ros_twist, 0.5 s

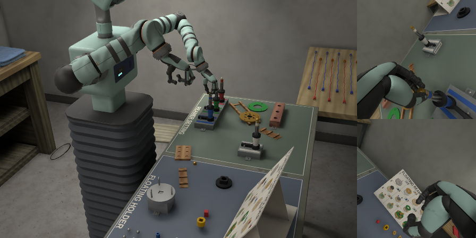R 454 -332 1393, 0 0 -100, 100 0 0, 14, tips 14 21 91, 14 58 92, 5 36 62. L 378 273 1080, -1 1 -100, -97 25 2, 6, tips 14 -30 104, 20 -48 106, 5 -49 105. Base. Camera 888 -1474 1952, -32 81 -49, 94 35 -3

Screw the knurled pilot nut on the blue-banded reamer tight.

right_twist: {linear: {x: 0.003, y: -0.001, z: -0.001}, angular: {x: 0.00, y: 0.00, z: 0.00}}
right_gripper: {position: 0.014}
right_thumb: {thumb_x: 0.000, thumb_y: 0.000, thumb_z: 0.000}
right_index: {index_x: 0.000, index_y: 0.000, index_z: 0.000}
right_middle: {middle_x: 0.000, middle_y: 0.000, middle_z: 0.000}
left_twist: {linear: {x: 0.002, y: 0.001, z: 0.000}, angular: {x: -0.01, y: -0.01, z: -1.53}}
left_gripper: {position: 0.000}
left_thumb: {thumb_x: -0.001, thumb_y: 0.001, thumb_z: 0.002}
left_index: {index_x: 0.000, index_y: 0.000, index_z: 0.000}
left_middle: {middle_x: 0.000, middle_y: 0.000, middle_z: 0.000}
cmd_vel: {linear: {x: 0.000, y: 0.000}, angular: {z: 0.000}}
